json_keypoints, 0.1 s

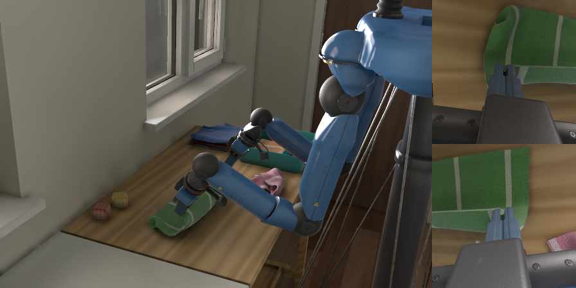R 490 -10 105, 45 25 -86, 12 -97 -22, 4. L 486 307 105, 47 -25 -85, -11 -97 22, 4. Base. Camera -154 1469 875, 39 -84 -39, -90 -43 4
{"right": {"points": [435.2, -39.8, 208.0, 488.1, 2.0, 108.0, 491.1, -21.5, 102.7]}, "left": {"points": [430.1, 336.6, 207.2, 484.6, 295.3, 107.9, 487.3, 318.5, 102.6]}, "base": [0.0, 0.0, 0.000]}

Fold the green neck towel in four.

{"right": {"points": [434.5, -40.8, 206.4, 487.3, -0.6, 105.8, 490.0, -22.5, 101.0]}, "left": {"points": [429.8, 337.8, 206.5, 483.8, 298.2, 106.3, 486.3, 319.6, 101.6]}, "base": [0.0, 0.2, 0.000]}
